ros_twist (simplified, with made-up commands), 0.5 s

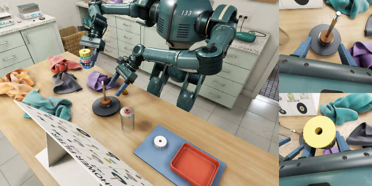R 513 -225 193, 67 21 -71, 27 -96 -2, 49. L 499 -68 104, 65 -25 -72, -35 -94 0, 72. Base. Camera 918 413 610, -60 -47 -65, -62 78 1

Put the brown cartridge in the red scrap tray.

right_twist: {linear: {x: 0.000, y: 0.000, z: 0.001}, angular: {x: 0.00, y: 0.00, z: 0.00}}
right_gripper: {position: 0.039}
left_twist: {linear: {x: -0.001, y: -0.005, z: -0.003}, angular: {x: -0.01, y: -0.03, z: -0.02}}
left_gripper: {position: 0.072}
cmd_vel: {linear: {x: 0.000, y: 0.000}, angular: {z: 0.000}}
